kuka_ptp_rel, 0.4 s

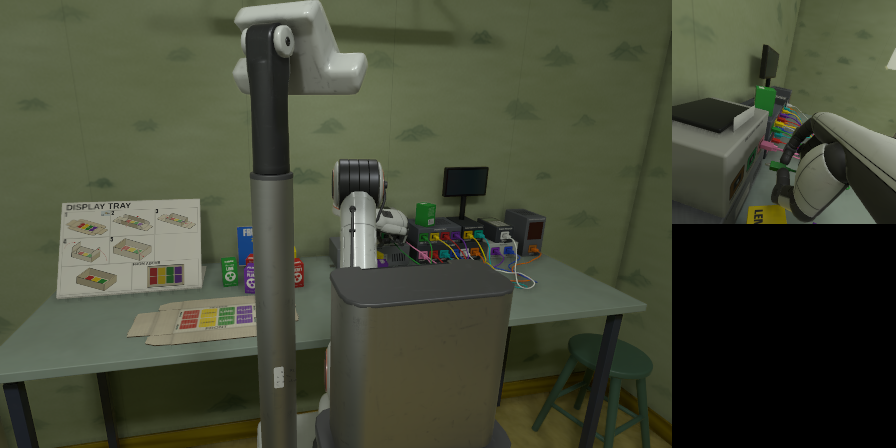R joints 12 23 91 -84 60 111, 730 -312 934, 42 -27 -86, -7 -96 27, 0, tips 25 52 154, 28 80 157, 9 65 88, -14 61 79, -31 60 72. Torso joints 344. Base. Camera -557 189 1391, 94 -22 -27, -22 -98 1

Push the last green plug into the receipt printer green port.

PTP_REL {A1 -0.03, A2 0.30, A3 -0.35, A4 0.02, A5 0.06, A6 -0.06}
SET_thumb({thumb_x -0.1, thumb_y -6.9, thumb_z 3.9})
SET_index({index_x -1.2, index_y 5.9, index_z 4.1})
SET_middle({middle_x 0.0, middle_y -0.1, middle_z -0.3})
SET_ring({ring_x 0.2, ring_y 0.6, ring_z -0.7})
SET_little({little_x 0.4, little_y -0.1, little_z 0.8})
